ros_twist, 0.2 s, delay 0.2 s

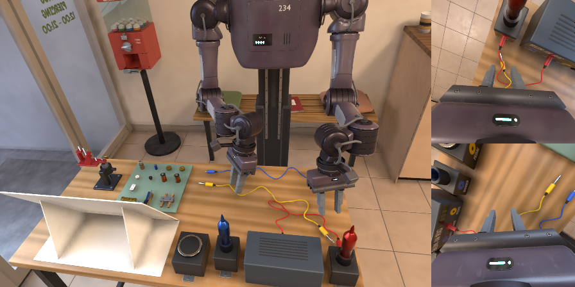R 479 -97 111, 21 -19 -96, -85 -52 -8, 34. L 549 172 112, 26 8 -96, 30 -95 1, 34. Base. Camera 1110 28 772, -77 -21 -61, -19 98 -11

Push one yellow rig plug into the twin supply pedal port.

right_twist: {linear: {x: -0.066, y: -0.086, z: -0.012}, angular: {x: 0.02, y: -0.06, z: -0.71}}
right_gripper: {position: 0.034}
left_twist: {linear: {x: -0.044, y: -0.032, z: -0.023}, angular: {x: 0.00, y: 0.01, z: 0.24}}
left_gripper: {position: 0.034}
cmd_vel: {linear: {x: 0.000, y: 0.000}, angular: {z: 0.00}}
